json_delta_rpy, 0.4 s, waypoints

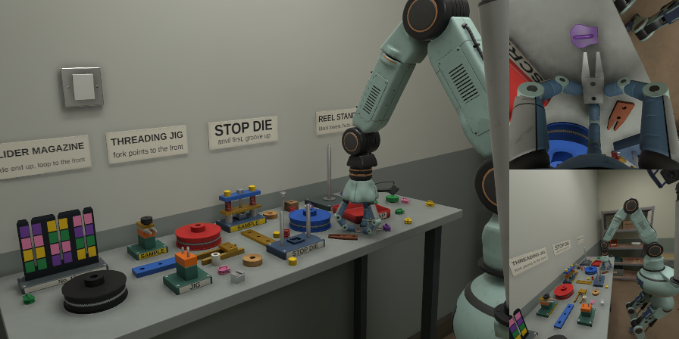R 351 -63 0, 0 0 -100, -23 97 0, 31, tips 0 -26 132, 20 12 131, -18 11 131. Base. Camera -243 922 414, 70 -69 -20, -71 -70 -4

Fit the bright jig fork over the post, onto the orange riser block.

{"arm": {"position": {"x": 0.1, "y": 0.0, "z": 13.7}, "grip": 0.12, "thumb": {"thumb_x": 0.0, "thumb_y": 2.3, "thumb_z": -1.2}, "index": {"index_x": -3.3, "index_y": -3.5, "index_z": -2.1}, "middle": {"middle_x": 1.1, "middle_y": -0.2, "middle_z": -0.5}}, "base": {"forward": 0.0, "left": 0.1, "turn_left": 0.0}}
